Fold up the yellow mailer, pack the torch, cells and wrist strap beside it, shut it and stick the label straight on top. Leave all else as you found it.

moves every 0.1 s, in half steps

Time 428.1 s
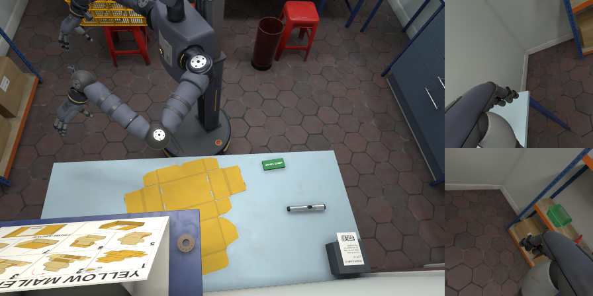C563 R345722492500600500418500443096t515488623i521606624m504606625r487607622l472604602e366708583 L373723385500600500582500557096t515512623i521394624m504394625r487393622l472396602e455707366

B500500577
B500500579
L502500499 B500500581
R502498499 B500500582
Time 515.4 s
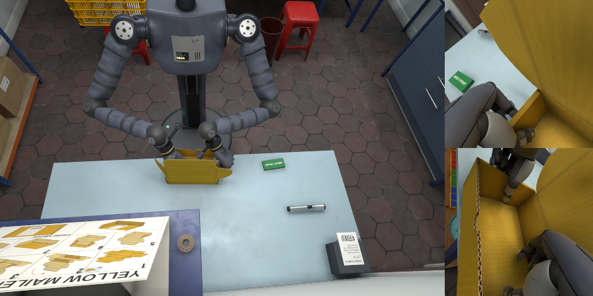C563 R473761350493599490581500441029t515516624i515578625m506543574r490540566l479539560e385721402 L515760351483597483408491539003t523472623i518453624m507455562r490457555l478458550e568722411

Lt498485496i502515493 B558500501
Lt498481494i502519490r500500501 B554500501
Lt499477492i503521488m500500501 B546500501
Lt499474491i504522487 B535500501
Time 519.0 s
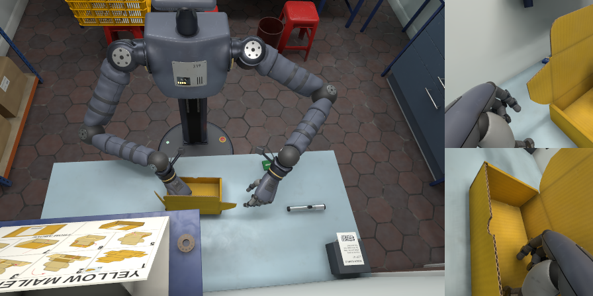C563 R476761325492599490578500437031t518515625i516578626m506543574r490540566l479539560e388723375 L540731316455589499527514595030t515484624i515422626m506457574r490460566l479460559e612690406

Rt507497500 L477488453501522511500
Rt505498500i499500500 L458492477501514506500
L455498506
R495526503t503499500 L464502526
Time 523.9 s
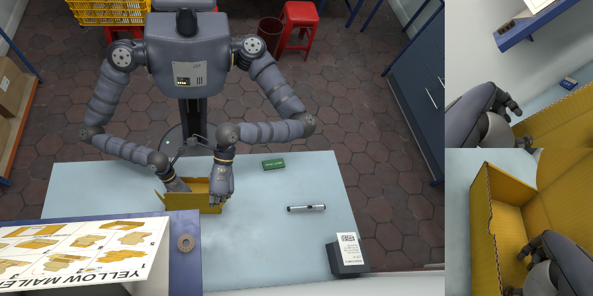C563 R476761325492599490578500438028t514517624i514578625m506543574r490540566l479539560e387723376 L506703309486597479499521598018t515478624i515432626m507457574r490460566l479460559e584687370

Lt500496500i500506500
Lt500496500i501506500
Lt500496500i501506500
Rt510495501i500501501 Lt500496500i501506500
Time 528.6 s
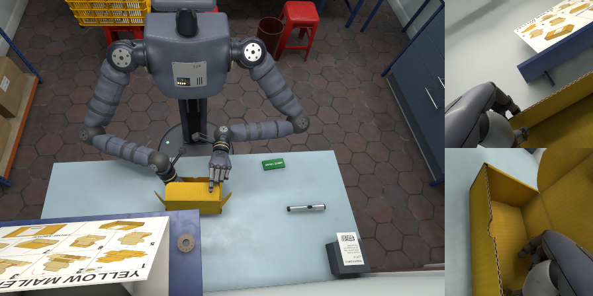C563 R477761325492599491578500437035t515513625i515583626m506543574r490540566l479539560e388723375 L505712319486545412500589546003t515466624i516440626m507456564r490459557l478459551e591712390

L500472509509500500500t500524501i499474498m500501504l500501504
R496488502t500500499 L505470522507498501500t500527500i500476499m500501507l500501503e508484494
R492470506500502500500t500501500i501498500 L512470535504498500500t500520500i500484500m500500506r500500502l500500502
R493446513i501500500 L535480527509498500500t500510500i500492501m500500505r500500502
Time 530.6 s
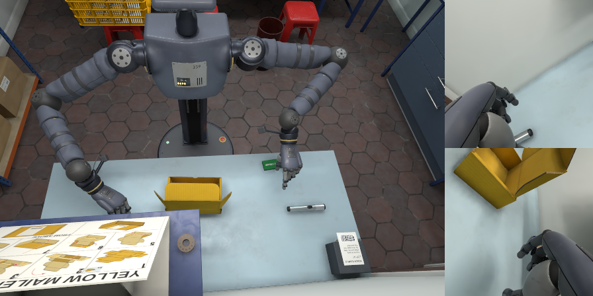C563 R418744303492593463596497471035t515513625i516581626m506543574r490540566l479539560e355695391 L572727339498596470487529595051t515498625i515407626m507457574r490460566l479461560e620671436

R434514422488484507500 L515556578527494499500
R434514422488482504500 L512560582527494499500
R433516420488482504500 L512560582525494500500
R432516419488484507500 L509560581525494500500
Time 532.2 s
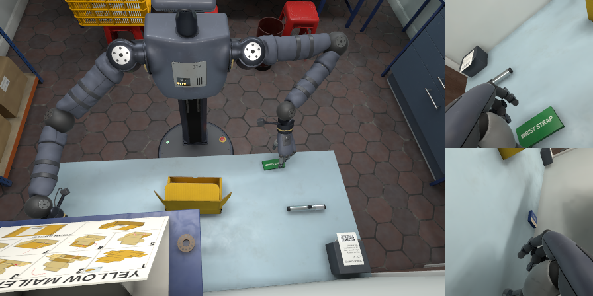C563 R395749275495587450600500491035t515512625i515582626m506543574r490540566l479539560e367701376 L576747368500600500482500598051t515498625i515407626m507457574r490460566l479461560e619664448

L499522498t500496500i500505500
L499546498t500490500i500511500
R500500500 L500554496t500490500i500511500
L501550497t500490500i500511500
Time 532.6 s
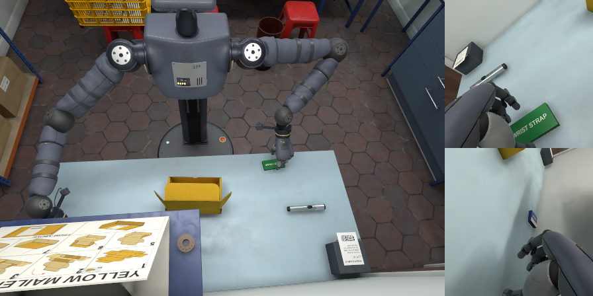C563 R395749275495587450600500491035t515512625i515582626m506543574r490540566l479539560e367701376 L576754367500600500482500598038t515490625i515417626m507457574r490460566l479461560e620668444

L502542499t500491500i500512500
L500532500t500491500i500505500
L500518500t500492500i500506500
L500506500t501500499i501505499r500500499l500500499
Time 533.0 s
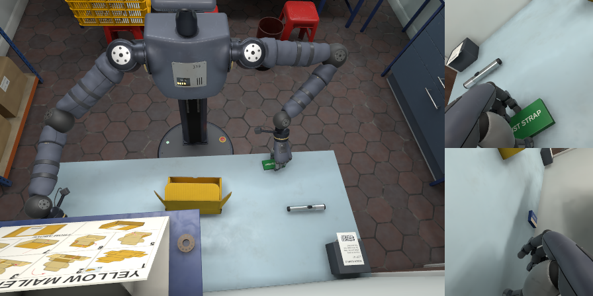C563 R395749275495587450600500491035t515512625i515582626m506543574r490540566l479539560e367701376 L576761367500600500482500598026t515482625i515425626m507457574r490460566l479461560e620671441

Lt501496499i501510498m500500497r500500497l500500498
Lt501494499i501511498l501500497
Lt501488498i501512498m500500497r500500497
Lt501486498m500500497r500500497l501500497
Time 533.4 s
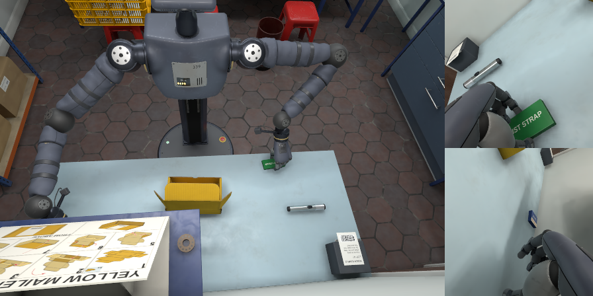C563 R395749275495587450600500491035t515512625i515582626m506543574r490540566l479539560e367701376 L576762367500600500481500598026t515484624i515429625m507457571r490460563l479461557e620671441

Lt501485498i502513498m500500497r500500497
L500496500t501486498m500500497r500500497l500500498
L500478500m500500497r500500497l500500498
L500458500
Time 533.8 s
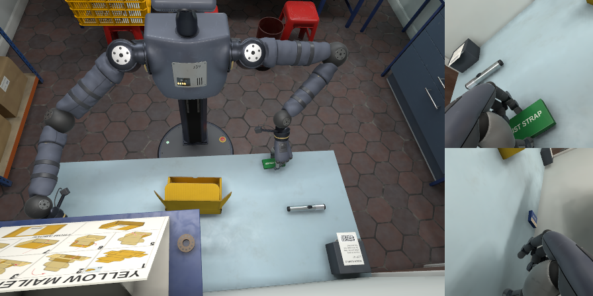C563 R395749275495587450600500491035t515512625i515582626m506543574r490540566l479539560e367701376 L576760367500600500481500598025t515483624i516428626m507456567r490460560l479461554e620670442

L500450500i501514497m500500497r500499497l500499498
L500452500
L500470500
Lm500499498r499499499l500499499
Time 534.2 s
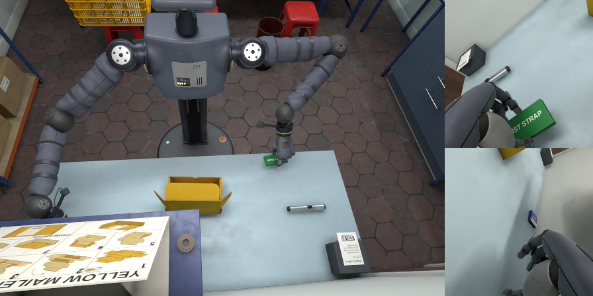C563 R395749275495587450600500491035t515512625i515582626m506543574r490540566l479539560e367701376 L576750367500600500481500598025t515483624i515428626m507456564r490459557l479460552e620666446

hold
L500500500
L494498497r500498499l500499499
L467486472500502500500
L436474448500504500500
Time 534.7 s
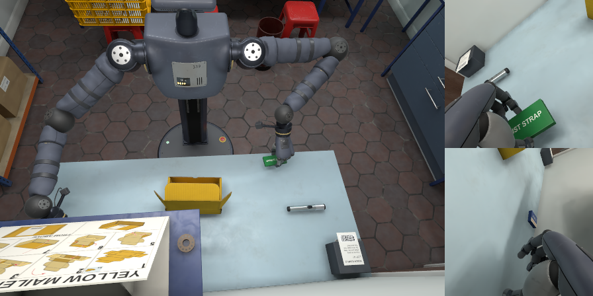C563 R395749275495587450600500491035t515512625i515582626m506543574r490540566l479539560e367701376 L575750366500600500481500598026t515483624i515428626m507455563r490458556l478459551e620668443

L421470438500506500500
L419470437500506500500e491550398
L417472442500506500500e481546392
L415474448499506498500e471546391
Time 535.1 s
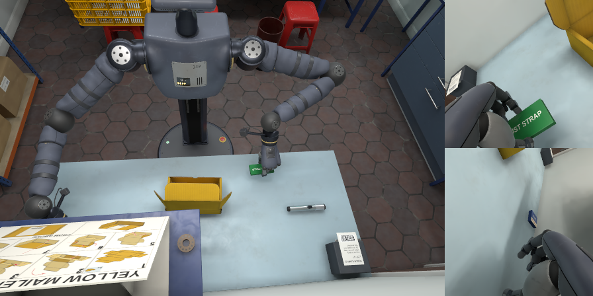C563 R395749275495587450600500490035t515512625i515582626m506543574r490540566l479539560e367701376 L556742351500600500487500599026t515483624i515428626m507455563r490457556l478458551e618680421

L410482455500506500500e463544393
L405486458498506501500e452540392
L402492464500506500500e442538395
L400494469500506500500e433534400
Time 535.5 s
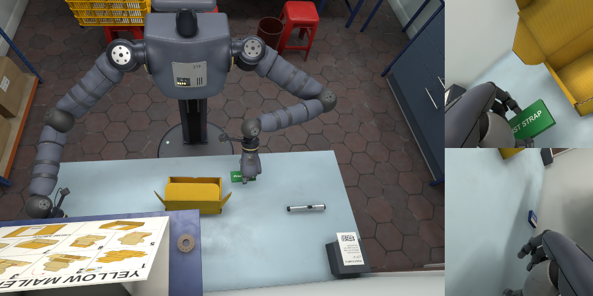C563 R395749275495587450600500491035t515512625i515582626m506543574r490540566l479539560e367701376 L538740342500600500491500600026t515483624i515428626m507455563r490457556l478458551e608689398

L400496469500506500500e428530407
L401498467500506500500e423526414
L402500461498506501500e418520423
L407504461498506501500e420516434
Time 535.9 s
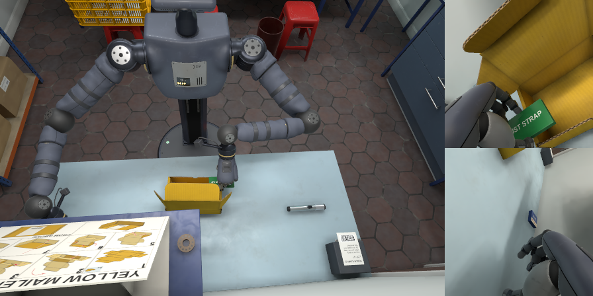C563 R395749275495587450600500490035t515512625i515582626m506543574r490540566l479539560e367701376 L513739334500600500496500600026t515483624i515428626m507455562r490457556l478458551e591695378

L421516467
L441532475500504500500
L465554485
L485568492t500487498
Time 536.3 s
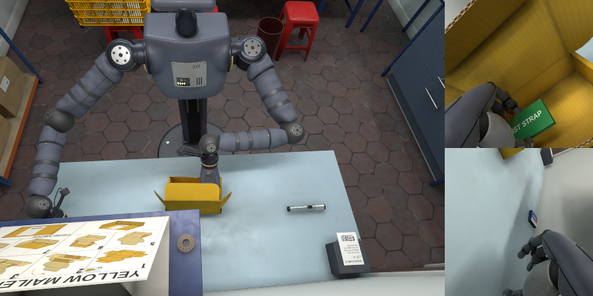C563 R395749275495587450600500490035t515512625i515582626m506543574r490540566l479539560e367701376 L500744328500600501499499600026t515483624i515428626m507455562r490457556l478458551e578700371

L497568499
L500560500e498520510
L501544502e499512507
L501526502
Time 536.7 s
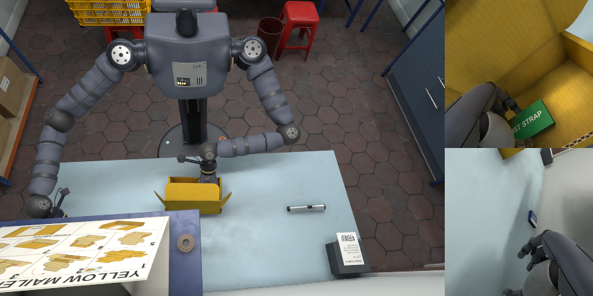C563 R395749275495587450600500491035t515512625i515582626m506543574r490540566l479539560e367701376 L499759327500600500499500600026t515483624i515428626m507455562r490457556l478458551e577705373

L500512500
L500504500
hold
hold
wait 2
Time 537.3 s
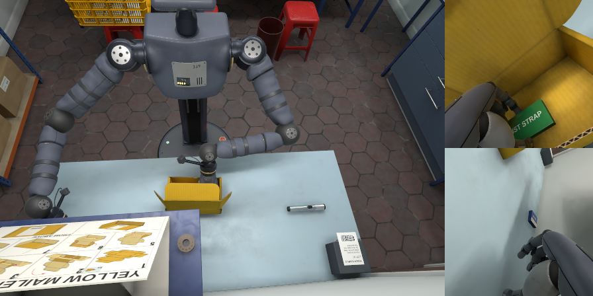C563 R395749275495587450600500491035t515512625i515582626m506543574r490540566l479539560e367701376 L499761327500600500499500600026t515483624i515428626m507455562r490457556l478458551e577706373

hold
L501500502
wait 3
Rt500491500i500508500 Lt500493499i501507499
Rt500485500i500514500 Lt500501500i500501500
Lt500502500i500499500
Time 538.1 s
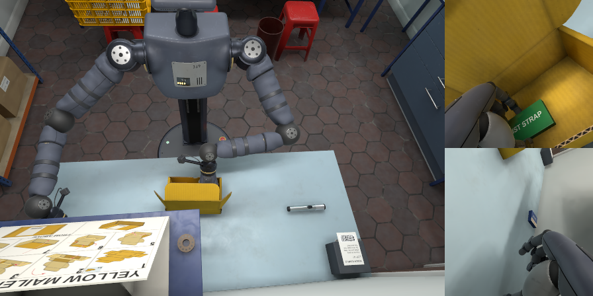C563 R395749275495587450600500491047t515505625i514589626m506543574r490540566l479539560e367701376 L499761328500600500499500600027t515484624i515428626m507455562r490457556l478458551e577706374

Lt500502500i500497500
Lt500503500i500496500
Lt500507500i500490500m500501503r500501502l500501501
Li500491500m500501506r500503503l501502505
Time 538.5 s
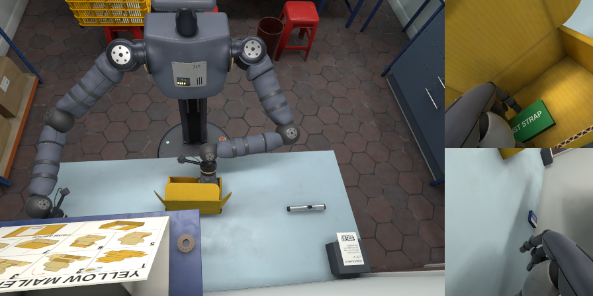C563 R395749275495587450600500491057t515497625i515595626m506543574r490540566l479539560e367701376 L499761328500600500499500600036t515489624i515420626m507456564r490458557l478459551e577706374

Lt500503500r500501505l500501504
Lm500500506r500501503l501502504
Lm500500506r500499504l501501504
L500490500r500500504l501501504
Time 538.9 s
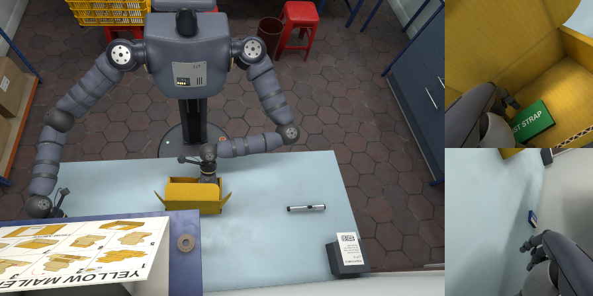C563 R395749275495587450600500491057t515497625i515595626m506543574r490540566l479539560e367701376 L499761328500600500499500600040t515491624i515416626m507457571r490459561l479461556e577706374

L500474500t500499500
L501452502r500500502
L501430502
L510424506498502501500m499500501r500501501e515464490
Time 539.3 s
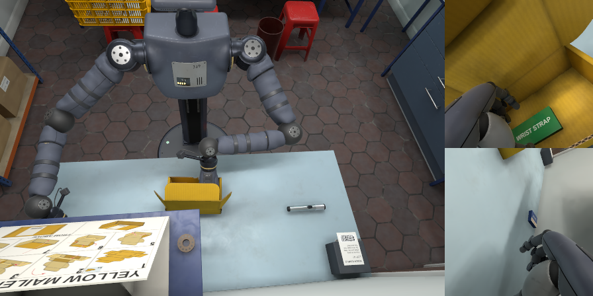C563 R395749275495587450600500491057t515497625i515595626m506543574r490540566l479539560e367701376 L499751328500600500498500600039t515490624i515416626m507457574r490459565l479461559e578702372

L524434515r500501501e530466502
L543450525497504504500e553472524
L564468534497506506500r500500501
L578482540496508509500
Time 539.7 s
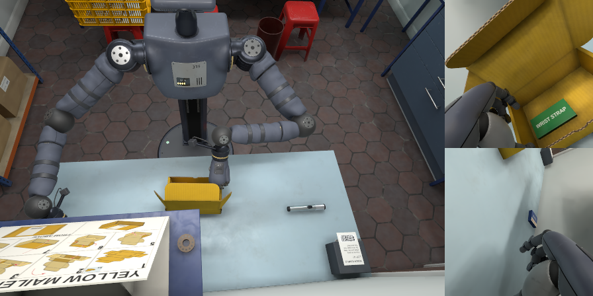C563 R395749275495587450600500491057t515497625i515595626m506543574r490540566l479539560e367701376 L510739334496600497502503600039t515490624i515416626m506457574r490460566l479461559e589696377

L584492539496510509500
L585498523493510508500
L579502499493510508500
L569508472494510510500e548466569
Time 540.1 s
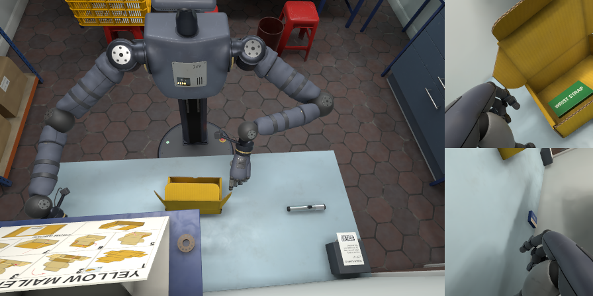C563 R395749275495587450600500491057t515497625i515595626m506543574r490540566l479539560e367701376 L526738337490599493509508599039t515490624i515416626m506457574r490460566l479461559e607691397

L560512443494510510500
L554512423494510510500
L551514412494510510500
L550514407493510508500
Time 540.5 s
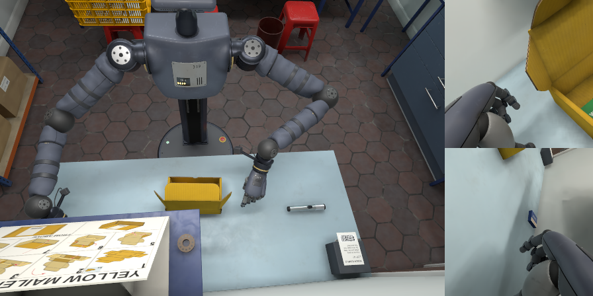C563 R395749275495587450600500491057t515497625i515595626m506543574r490540566l479539560e367701376 L539742319481598490517513598039t515490624i515416626m506457574r490460566l479461559e611687403

L549514406493510508500
L548516407494508510500
L548516407492508511500e481494460
L548514407491510509500
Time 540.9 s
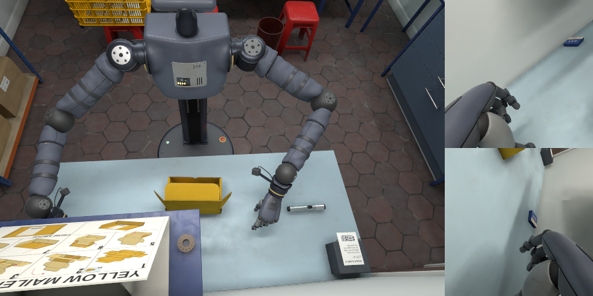C563 R395749275495587450600500490057t515497625i515595626m506543574r490540566l479539560e367701376 L550745298473595487523520595039t515490624i515416626m506457574r490460566l479461559e608686397

L548512407492510506500
L537510426494506506500
L517506464496502505500
hold
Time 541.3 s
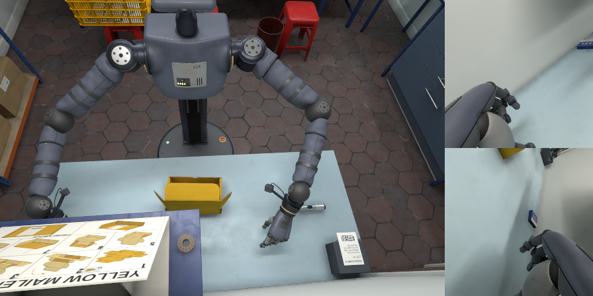C563 R395749275495587450600500490057t515497625i515595626m506543574r490540566l479539560e367701376 L556747286469594485525524594039t515490624i515416626m506457574r490460566l479461559e603689389

L499498503
hold
B500500503
B500500515
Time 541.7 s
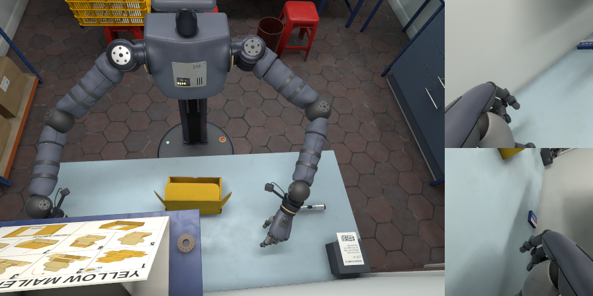C563 R396749275496587450600500491057t515497625i515595626m506543574r490540566l479539560e367701376 L557747286469594484525524594039t515490624i515416626m506457574r490460566l479461559e603689389

B500500532
R504498500 L505500502 B500500548
L506502503 B500500559
R506498499 B500500565
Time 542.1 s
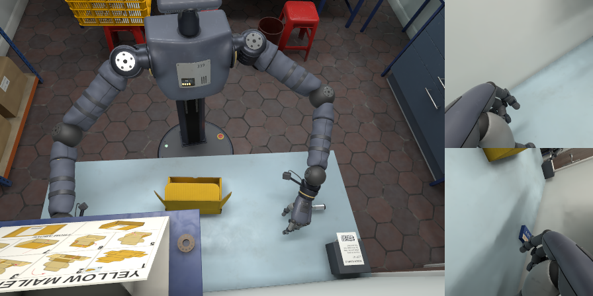C563 R424749264504587450600500507057t515497625i515595626m506543574r490540566l479539560e378701362 L581747300472594479510524597039t515490624i515416626m506457574r490460566l479461559e610689406

L501500502 B500500565
B500500560
B500500550
B500500536
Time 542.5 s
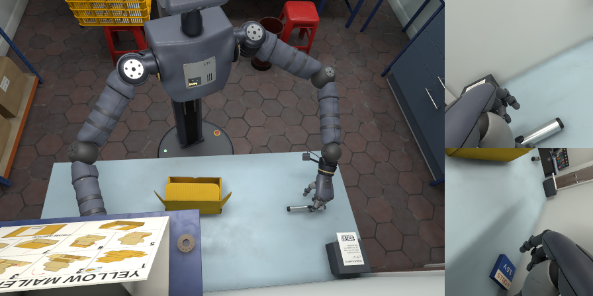C563 R457749257512587451597500524057t515497625i515595626m506543574r490540566l479539560e396701344 L605747320476594475493524597039t515490624i515416626m506457574r490460566l479461559e615689431

R496500500 B500500520
L496498497
R494502501 L494498497
hold
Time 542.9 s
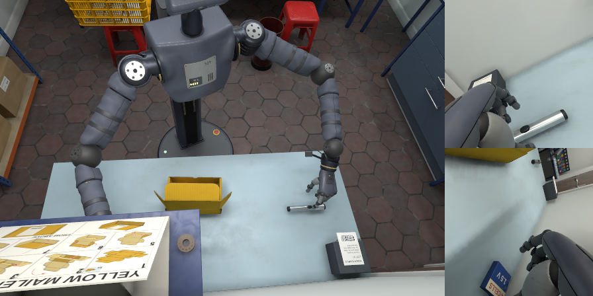C563 R460749257513587452597500526057t515497625i515595626m506543574r490540566l479539560e399701341 L607747322476594474491524597039t515490624i515416626m506457574r490460566l479461559e615689436

hold
hold
R499518489t500503500i500497500
R498538479t500511500i500489500
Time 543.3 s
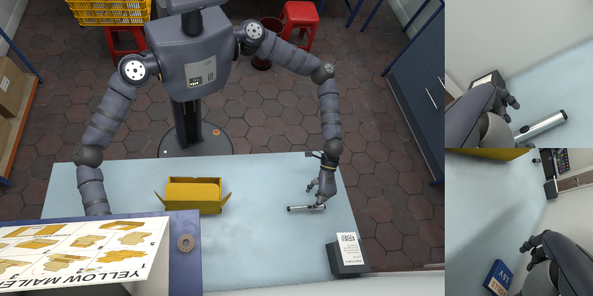C563 R460752255513587452597500526054t515499625i515593626m506543574r490540566l479539560e400702341 L607747322476594474491524597039t515490624i515416626m506457574r490460566l479461559e615689435

R499546473
R500542475t500510500i500490500
R501534481t500510500i500490500
R501524486t500509500i500490500
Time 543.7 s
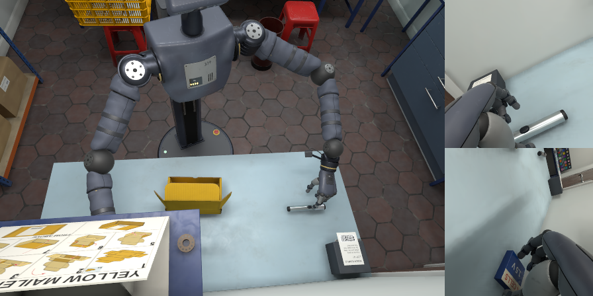C563 R460761250513587452597500526033t515513625i515579626m506543574r490540566l479539560e409705338 L607747322476594474491524597039t515490624i515416626m506457574r490460566l479461559e615689435

R501514493t500508500i500495500
Rt500499499i501497499
Rt501504499i502492499m500500497r500500498l500501498
R500502500t501509499i502487498r500500497l501500497
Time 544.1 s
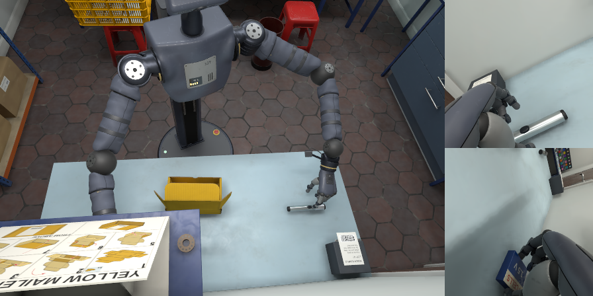C563 R460762249513587452597500526032t515514624i515577625m506543573r490540565l479539558e411705338 L607747322476594474491524597039t515490624i515416626m506457574r490460566l479461559e615689435

Ri501489498m500500497l501500497
Rt501514499i501486498m500500497r500500497l501501497
Rm500500497r500500497l501500497
R498498501500498500500t501514498m500500497l500500498
R497486506m500500497r500501497l500500498
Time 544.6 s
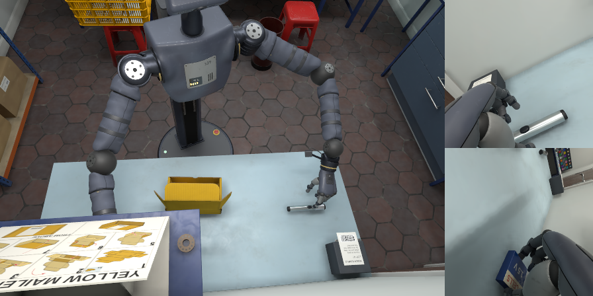C563 R460762250513587452597500526031t515514625i515576625m506543568r490540561l479539554e411705338 L607747322476594474491524597039t515490624i515416626m506457574r490460566l479461559e615689435

R495472512500500500500
R495464516m500500497r500501497l500501498
R495466516
R496478509
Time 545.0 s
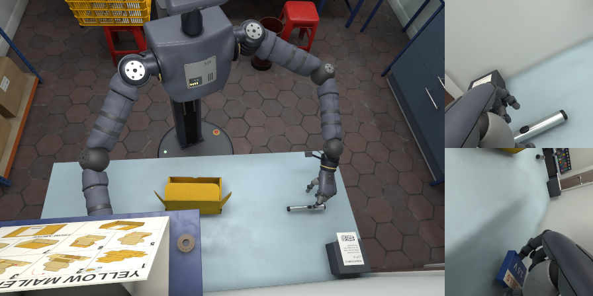C563 R459756252513587452597500526031t515514624i515576625m506543565r490541558l478540553e405704340 L607747322476594474491524597039t515490624i515416626m506457574r490460566l479461559e615689435

Rm500501498r500501499l500501499
hold
hold
Rm500501499r500501499
hold
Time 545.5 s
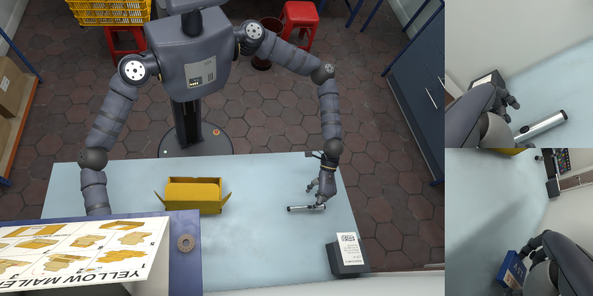C563 R459754253513587452597500526031t515514624i515576625m506545563r490542556l478541551e404703340 L607747322476594474491524597039t515490624i515416626m506457574r490460566l479461559e615689435

hold
R500498500
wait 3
R501498502
Re506512503
Re514522504
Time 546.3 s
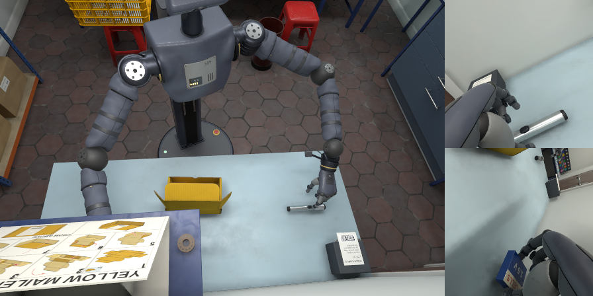C563 R459754253513587452597500526031t515514624i515576625m506545562r490543556l478541551e404704340 L607747322476594474491524597039t515490624i515416626m506457574r490460566l479461559e615689435

R500500500e517526507
Re519524506
Re519524506
R497498511e507526512
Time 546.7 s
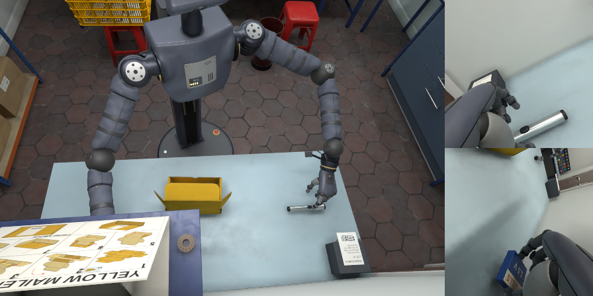C563 R459754253513587452597500526031t515514624i515576625m506545562r490543556l478541551e408710342 L607747322476594474491524597039t515490624i515416626m506457574r490460566l479461559e615689435

R482490546500502500500e458528540
R464482581500506500500e410520566
R457478598500506500500
R461478600500504500500
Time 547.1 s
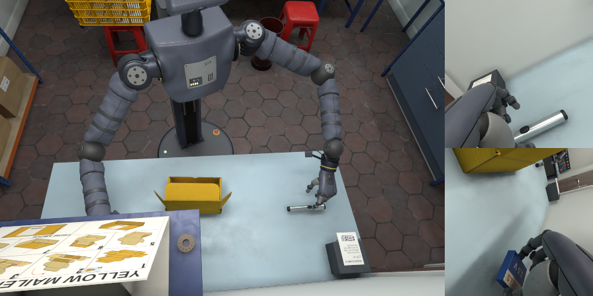C563 R452751268511586451597500523031t515514624i515576625m506545562r490543556l478541551e393714354 L607746322476594474491524597039t515490624i515416626m506457574r490460566l479461559e615689435

R463478597500504500500
R463480597502504499500
R463482592502504499500
R466482589502504499500
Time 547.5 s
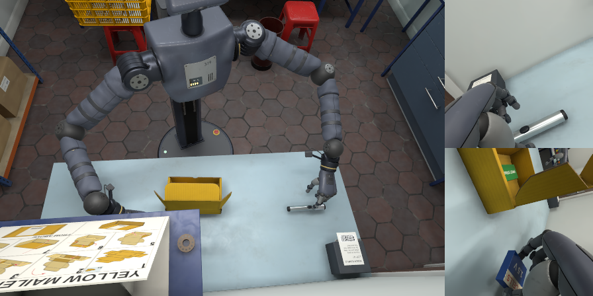C563 R445747286510586451598501520031t515514624i515576625m506545562r490543556l478541551e374706370 L607747322476594474491524597039t515490624i515416626m506457574r490460566l479461559e615689435

R468480589502504499500e455486581
R467480592500504500500e472520596
R468482589500506500500t502513499
R476484583501506502500
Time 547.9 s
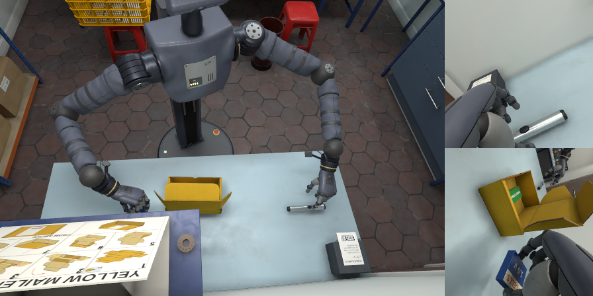C563 R437742308508586450599500516031t516514624i515576625m506545562r490543556l478541551e366707390 L607747322476594474491524597039t515490624i515416626m506457574r490460566l479461559e615690435

R490486575503506501500
R503488566502506499500
R520490555500506500500
R536492546
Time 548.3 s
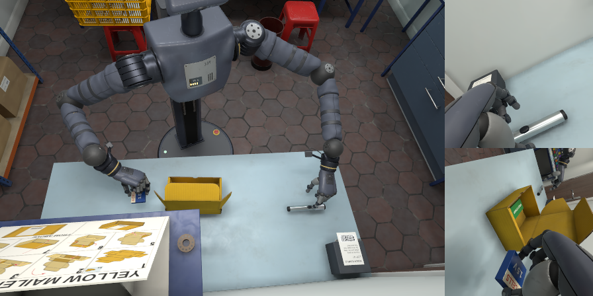C563 R438739323506586450599500512032t517514625i515576625m506545562r490543556l478541551e365710404 L607747322476594474491524597039t515490624i515416626m506457574r490460566l479461559e615689435

R551492536500504500500
R562494528502506499500t500514498
R577498518502506499500
R590500511500504500500
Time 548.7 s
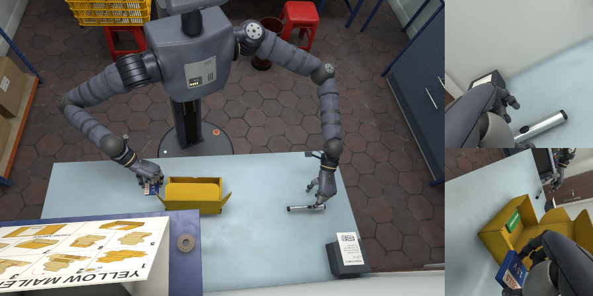C563 R449738330504587450600500509032t517514625i515576625m506545562r490543556l478541551e366711398 L607747322476594474491524597039t515490624i515416626m506457574r490460566l479461559e615689435

R599500504500504500500e538528410
R605502501502506499500e566554411
R608500499501506497500e588572419
R608502499499504498500e607578432
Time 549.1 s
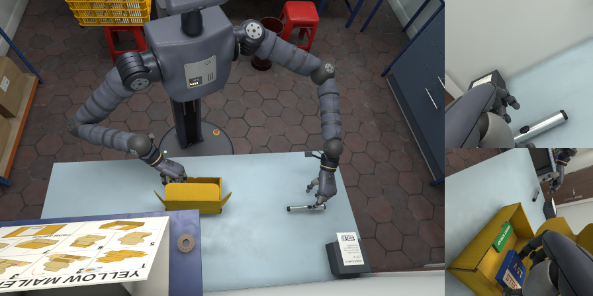C563 R474739330502587450600500504031t517514625i515576625m506545562r490543556l478541551e380721379 L607747322476594474491524597039t515490624i515416626m506457574r490460566l479461559e615689435

R602506500500502500500e610572451
R589514500500502500500
R564534500t499513498
R535556502499502498500
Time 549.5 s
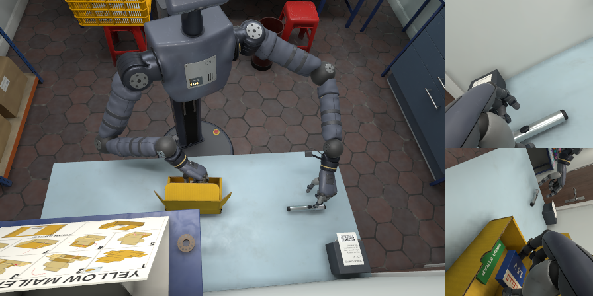C563 R493743330500587450600501502031t516514625i515576625m506545562r490543556l478541551e400734372 L607747322476594474491524597039t515490624i515416626m506457574r490460566l479461559e615689435

R513564502
R503560501
R500546500
R498532501
